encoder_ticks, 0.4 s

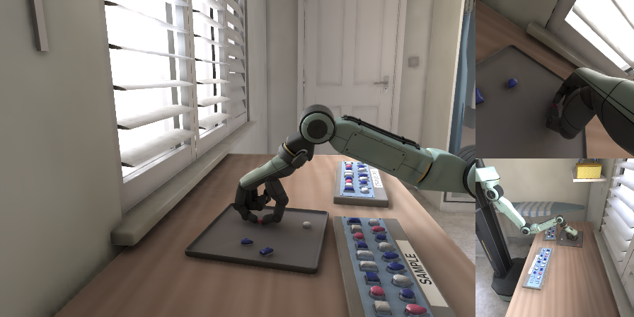R joints -10 25 89 -10 -78 15, 728 101 7, 0 0 -100, 100 -10 0, 3, tips 22 38 129, 24 68 131, 8 52 86, -14 49 76. Torso joints 533. Base. Camera 534 831 333, 31 -93 -22, -95 -31 -3
1933,2329,3061,1937,1163,2216,3,22,38,129,24,68,131,8,52,86,-14,49,76,533,0,0,2048

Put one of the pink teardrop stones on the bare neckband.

1933,2336,3075,1938,1142,2212,0,22,42,128,25,65,130,8,52,81,-14,49,72,533,0,0,2048
